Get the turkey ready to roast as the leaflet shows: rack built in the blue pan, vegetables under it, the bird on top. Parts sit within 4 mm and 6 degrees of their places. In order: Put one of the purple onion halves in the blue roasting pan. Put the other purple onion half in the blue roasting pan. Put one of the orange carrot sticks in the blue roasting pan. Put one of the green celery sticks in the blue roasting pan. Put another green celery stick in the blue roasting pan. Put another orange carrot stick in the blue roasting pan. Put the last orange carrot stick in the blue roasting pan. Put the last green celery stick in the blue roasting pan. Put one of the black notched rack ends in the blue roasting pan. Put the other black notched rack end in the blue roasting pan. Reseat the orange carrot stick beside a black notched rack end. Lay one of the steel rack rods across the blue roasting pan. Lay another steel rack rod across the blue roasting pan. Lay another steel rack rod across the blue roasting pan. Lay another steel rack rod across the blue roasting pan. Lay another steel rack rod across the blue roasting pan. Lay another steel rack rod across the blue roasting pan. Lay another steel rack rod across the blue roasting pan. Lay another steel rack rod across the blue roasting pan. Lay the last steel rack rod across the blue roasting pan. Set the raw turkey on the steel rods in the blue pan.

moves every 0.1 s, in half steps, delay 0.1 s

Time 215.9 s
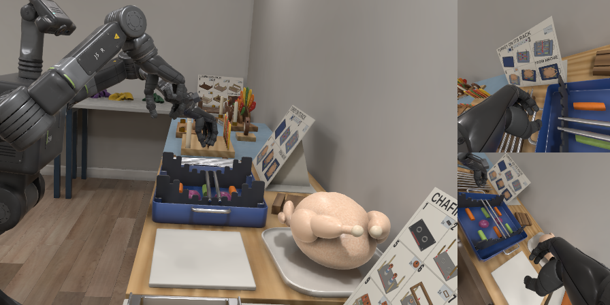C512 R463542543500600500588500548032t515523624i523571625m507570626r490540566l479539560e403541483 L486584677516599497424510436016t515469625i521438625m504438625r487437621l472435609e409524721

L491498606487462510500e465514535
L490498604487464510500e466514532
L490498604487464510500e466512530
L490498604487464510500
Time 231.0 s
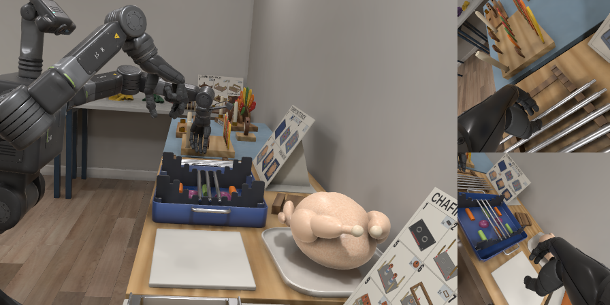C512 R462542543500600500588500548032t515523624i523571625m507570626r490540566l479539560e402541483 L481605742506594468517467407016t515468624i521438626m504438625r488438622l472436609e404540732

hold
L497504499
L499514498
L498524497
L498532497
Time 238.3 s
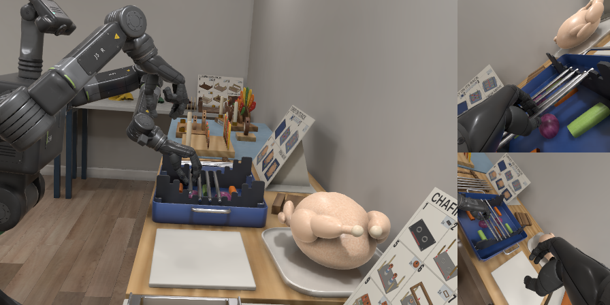C512 R463542543500600500588500548032t515523624i523571625m507570626r490540566l479539560e403541483 L476605627535594499406535501007t515464625i520442625m504442625r488444621l472445609e429531698

L498506497507500500500
L498506497504500500500t499493498i500504499m500502500r500501500
Lt501500500i500501500m500501500r500501500
L498498504t500501500i500499500m500499500r500499500l500499500
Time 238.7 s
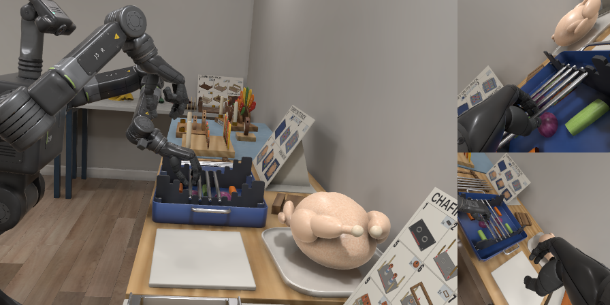C512 R463542543500600500588500548032t515523624i523571625m507570626r490540566l479539560e403541483 L476606626535594503406535503008t515464625i520441625m504442626r488444622l472445609e430531695

Lt500502500i500498500m500498500r500498500l500498500
Lt499502500i500498500m500497500r500497500l500497500
Lt499502500i500497500m500497500r500497500l500496500
L498498501t500503500r500496500l500496500
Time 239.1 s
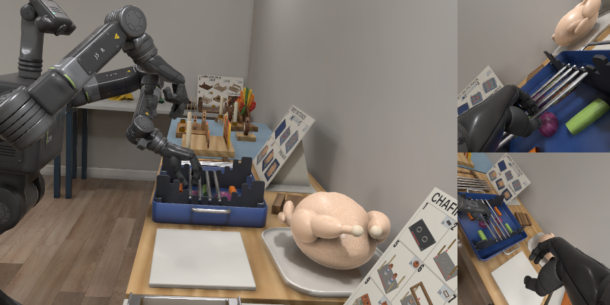C512 R463542543500600500588500548032t515523624i523571625m507570626r490540566l479539560e403541483 L476606627535594503406535503013t515467625i520439626m504440626r488442622l472443609e430531695

Li500499500r500496500l500493500
Lt500501500
hold
L498494501
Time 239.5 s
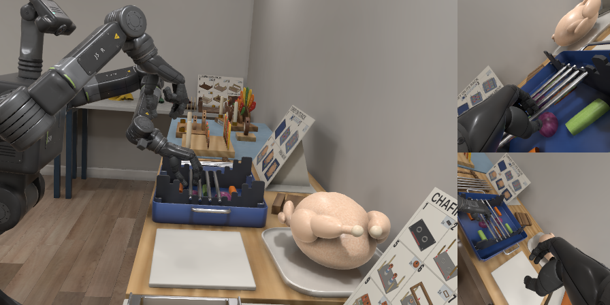C512 R463542543500600500588500548032t515523624i523571625m507570626r490540566l479539560e403541483 L476606626535594503406535503016t515469625i520438626m504438626r488438622l472436609e430531695

L498486501
L497470502
L497450502e485462502
L498436508498496501500
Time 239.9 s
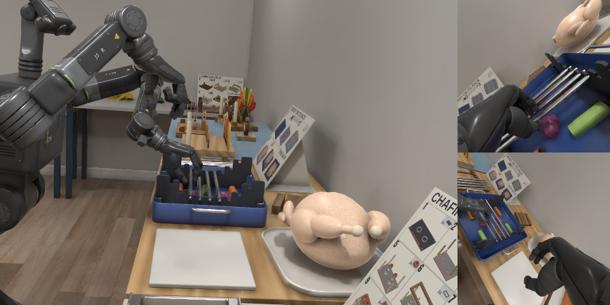C512 R463542543500600500588500548032t515523624i523571625m507570626r490540566l479539560e403541483 L476603626535594503406535503016t515469625i520438626m504438626r488437622l472435609e429530696

L500426519497492502500
L501430537496484505500
L504442556492476507500
L505458570489470509500e467482541
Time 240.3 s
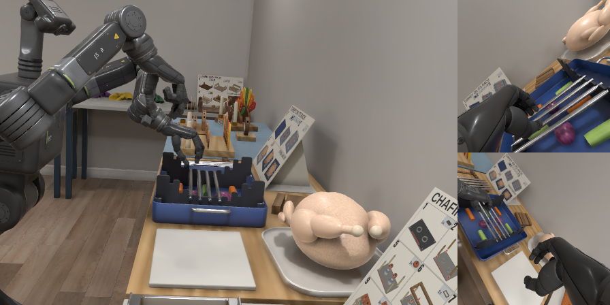C512 R462542543500600500588500548032t515523624i523571625m507570626r490540566l479539560e403541483 L476589631532595503406533495016t515469625i520438626m504438626r488437622l472435609e424521700

L505474579487466510500e466486544
L506486583487464510500
L505494586487464510500
L504496588489466509500
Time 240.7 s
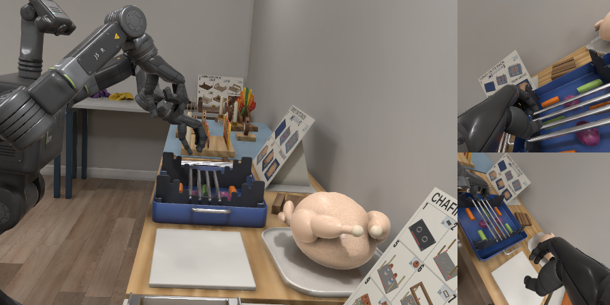C512 R463542543500600500588500548032t515523624i523571625m507570626r490540566l479539560e403541483 L477584647525597502408524469016t515469625i520438626m504438626r488437622l472435609e417519709

L505498590489466509500e469510542
L505498590487464510500e468508540
L504496588486464508500e469510537
L504498588487464510500e470510535
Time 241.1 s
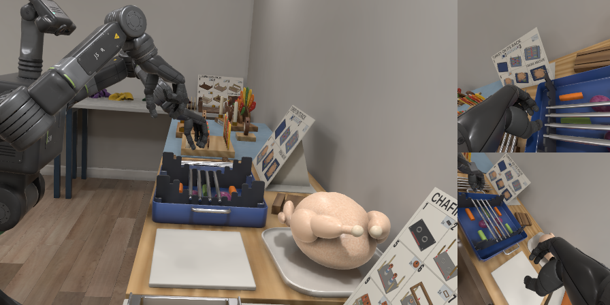C512 R463542543500600500588500548032t515523624i523571625m507570626r490540566l479539560e403541483 L478584665518598498418514445016t515469625i520438626m504438626r488437622l472435609e411522719

L504498588489464509500
L505498586489466509500
L504498588487466510500
L504498588487464510500
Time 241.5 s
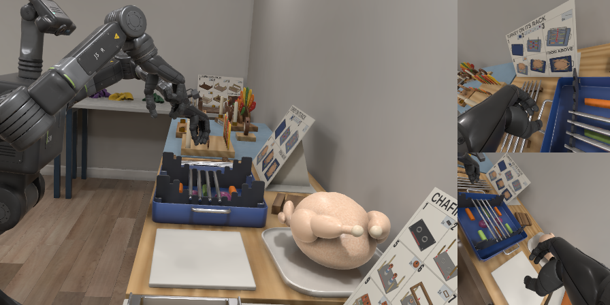C512 R463542543500600500588500548032t515523624i523571625m507570626r490540566l479539560e403541483 L479584683513599493433503426016t515469625i520438626m504438626r488437622l472435609e404524726

L504498588489464509500e481510519
L506498587489466509500e485508514
L506498587487466510500e483508515
L503500587487464510500e490510511
